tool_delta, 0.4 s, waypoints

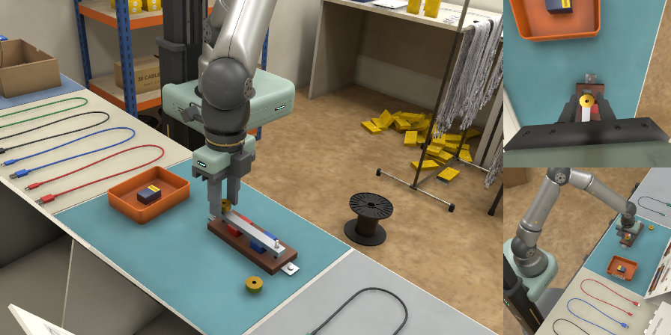R -23 480 661, 1 100 0, 61 0 79, 36. Base. Camera 1337, 3 52 85, 100 -5 0

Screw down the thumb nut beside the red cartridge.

R500500500500501404500 B500500500
